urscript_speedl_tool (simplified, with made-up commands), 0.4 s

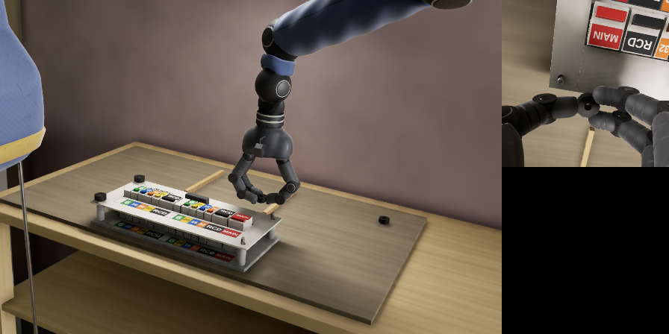R 65 505 1200, 0 100 0, -94 0 33, 12, tips 0 -19 158, 15 17 160, -15 15 159. Base. Camera 598, 3 33 94, 100 -8 0

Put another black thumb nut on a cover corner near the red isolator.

speedl(in_tool([0.020, -0.079, 0.013, 0.00, 0.00, 0.02]), a=5)
rq_move(255)
set_thumb([0.000, 0.000, 0.000])
set_index([0.000, 0.000, 0.000])
set_middle([0.000, 0.000, 0.000])
set_base([0.000, 0.000, 0.000])
